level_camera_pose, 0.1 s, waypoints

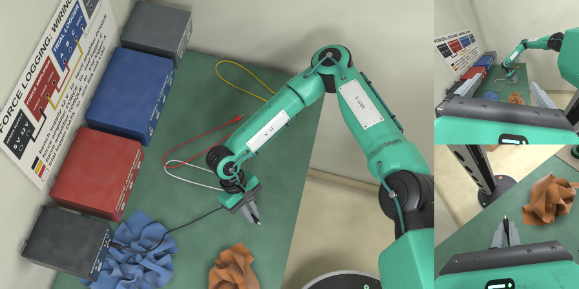R 95 1340 413, 39 81 -42, -73 0 -69, 11. L 0 919 -27, 9 24 97, 93 33 -17, 110. Camera 2266, 0 90 43, 100 0 0
R524835353539581458427500431011 L500730243509524597593533483110

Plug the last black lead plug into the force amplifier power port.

R517828354520581445406499465000
